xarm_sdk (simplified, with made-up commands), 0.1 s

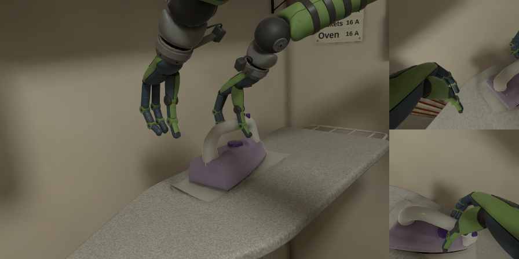R 652 -12 996, 0 0 -100, 100 -8 0, 63, tips 15 2 145, 23 80 144, 6 80 143. L 631 227 1061, 0 0 -100, -100 -1 0, 27, tips 15 -20 147, 23 -62 144, 6 -62 144. Camera 132 641 1227, 69 -67 -26, -71 -70 -8
right.set_servo_cartesian([652.0, -12.4, 996.3, -179.9, 0.1, 85.5])
right.set_gripper_position(457)
right.move_thumb(15.5, 1.9, 145.2)
right.move_index(22.8, 80.3, 143.8)
right.move_middle(6.0, 80.3, 143.3)
left.set_servo_cartesian([631.3, 227.4, 1061.0, -179.9, -0.2, -89.3])
left.set_gripper_position(193)
left.move_thumb(15.2, -19.9, 146.6)
left.move_index(23.0, -62.0, 143.7)
left.move_middle(6.1, -61.5, 144.1)

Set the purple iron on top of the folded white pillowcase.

right.set_servo_cartesian([651.9, -12.7, 1012.3, -179.9, 0.1, 85.4])
right.set_gripper_position(454)
right.move_thumb(15.2, 0.8, 145.3)
right.move_index(22.9, 80.2, 143.8)
right.move_middle(6.1, 80.8, 143.4)
left.set_servo_cartesian([631.3, 227.3, 1061.1, -179.9, -0.1, -89.3])
left.set_gripper_position(194)
left.move_thumb(15.1, -19.1, 145.7)
left.move_index(23.0, -61.7, 144.4)
left.move_middle(6.1, -60.7, 144.3)
